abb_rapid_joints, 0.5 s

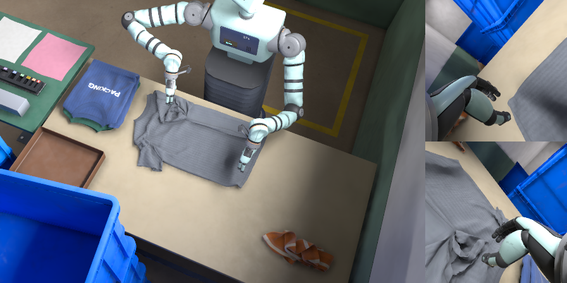R joints 44 76 -51 141 64 -85 94, 390 -215 934, 0 0 -100, 98 17 0, 35, tips 13 15 104, 17 63 105, 4 63 105. L joints 41 28 -13 97 57 -108 60, 579 220 933, -1 0 -100, -100 0 1, 36, tips 13 -15 105, 18 -63 106, 3 -63 105. Torso joints 263. Base. Camera 1421 324 2671, -45 -14 -88, -37 93 5
T_ROB_R: MoveAbsJ [44.0,76.4,-51.1,141.2,63.7,-84.8,94.2], vmax, fine, tool0;
T_ROB_R: g_MoveTo 35.4;
T_ROB_R: Set_thumb [12.8,15.3,104.5];
T_ROB_R: Set_index [17.4,63.1,105.4];
T_ROB_R: Set_middle [3.6,63.4,105.4];
T_ROB_L: MoveAbsJ [41.2,28.0,-12.6,97.0,56.8,-107.7,59.9], vmax, fine, tool0;
T_ROB_L: g_MoveTo 35.6;
T_ROB_L: Set_thumb [13.1,-15.1,104.9];
T_ROB_L: Set_index [17.6,-63.4,105.6];
T_ROB_L: Set_middle [3.1,-63.3,105.1];
Set_torso [263.4];
Set_base [0.0,0.0,0.0];

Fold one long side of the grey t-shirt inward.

T_ROB_R: MoveAbsJ [29.2,65.8,-27.8,144.3,71.4,-101.5,89.5], vmax, fine, tool0;
T_ROB_R: g_MoveTo 35.2;
T_ROB_R: Set_thumb [12.8,15.0,104.4];
T_ROB_R: Set_middle [3.6,63.8,105.3];
T_ROB_L: MoveAbsJ [42.6,28.9,-10.8,101.8,59.8,-113.1,63.2], vmax, fine, tool0;
T_ROB_L: g_MoveTo 35.5;
T_ROB_L: Set_thumb [13.1,-14.9,104.4];
T_ROB_L: Set_index [18.0,-64.0,105.4];
T_ROB_L: Set_middle [3.1,-63.7,105.1];
Set_torso [223.3];
Set_base [0.2,-0.1,0.0];
